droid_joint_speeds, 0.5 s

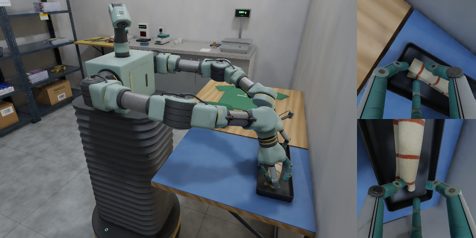R joints 93 15 -108 55 -116 75 -128, 724 -148 42, 36 -6 -93, 81 -47 34, 45, tips 0 -35 149, 24 14 146, -24 14 146. L joints 91 7 -102 51 -125 83 -2, 716 79 42, 36 8 -93, 84 -47 28, 44, tips 0 29 147, 24 -14 147, -30 -18 148. Torso joints 303. Base. Camera 636 -854 628, -33 81 -48, 93 37 0

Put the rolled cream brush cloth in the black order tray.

[0.31, 0.10, -0.06, 0.29, 0.22, 0.50, -0.18, 0.64, 0.000, 0.012, -0.003, 0.003, 0.001, 0.000, -0.002, 0.001, 0.000, 0.28, 0.10, -0.02, 0.30, 0.25, 0.49, -0.15, 0.65, 0.000, 0.003, 0.000, 0.004, -0.001, 0.000, 0.006, 0.003, -0.001, 0.000, 0.000, 0.000, 0.000]
